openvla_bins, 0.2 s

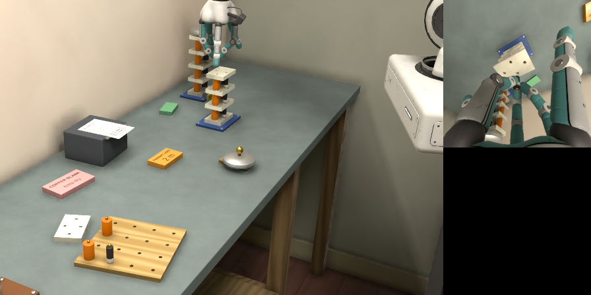R -12 -261 1650, -5 90 43, -94 -18 27, 7, tips 0 -11 146, 97 -31 142, 6 9 146, -7 10 146, -98 -32 141. Camera 673, 5 -90 -43

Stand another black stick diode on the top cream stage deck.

128 130 128 128 128 128 19 128 128 128 128 128 128 128 128 128 128 128 128 128 128 128
